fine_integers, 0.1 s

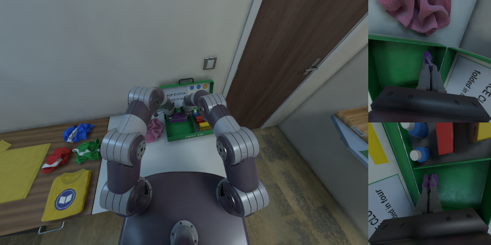R 606 -9 123, 34 11 -94, -92 -18 -35, 8. L 580 100 127, 37 3 -93, 91 19 36, 7. Base. Head 0 54. Camera 17 0 834, 58 0 -81, 0 -100 0
60571,-890,12313,-21925,17816,-2787,766,58002,10037,12661,18117,21962,3739,722,0,0,0,6,9497

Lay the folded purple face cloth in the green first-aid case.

60562,-927,12348,-21930,17793,-2831,587,57907,10054,12666,18085,21972,3766,517,-10,13,1,-8,9493
